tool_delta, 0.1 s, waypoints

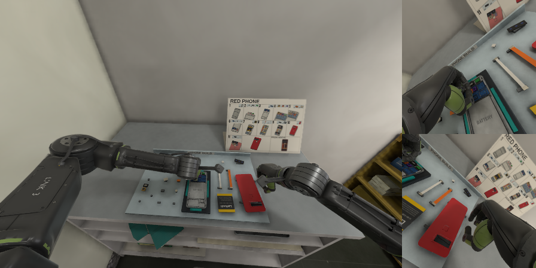R 241 487 300, -1 100 1, -7 -1 100, 5, tips 17 33 106, 18 61 108, 6 44 75, -10 40 66, -21 39 60. L -22 530 372, 0 100 1, -4 1 -100, 0, tips 17 -40 106, 19 -51 107, 7 -43 73, -10 -40 65, -21 -39 59. Base. Camera 558, 0 61 79, 100 0 0

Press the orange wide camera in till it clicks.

R500501501500500500501t500500500i500500500m500500500l500500500 L500500509500499500500t501493496i502507496m500500499r500500498l501500499 B500500499
